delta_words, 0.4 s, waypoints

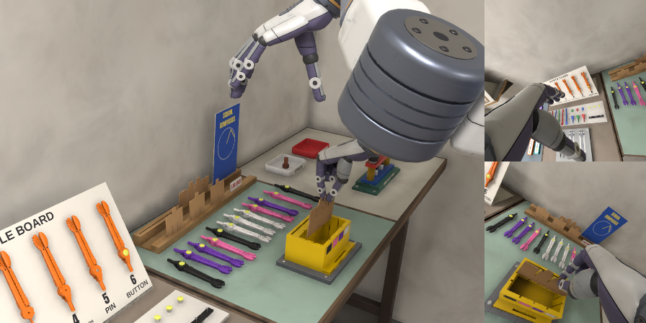R 199 506 1032, -12 99 -4, -82 -7 57, 0, tips 15 41 125, 16 54 125, 6 45 65, -10 41 58, -21 41 52. L 61 211 769, 0 100 0, 98 0 -18, 96, tips 15 12 123, 21 -106 124, 4 -106 125, -13 -107 122, -28 -104 102. Base. Camera 643, 1 39 92, 100 -4 0

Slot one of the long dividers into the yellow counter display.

R left 2 down 2 near 2 tipaway 2 cw 1 tipright 2t500508498i501493498m500500500r500500500l500500500 L right 0 B500500500
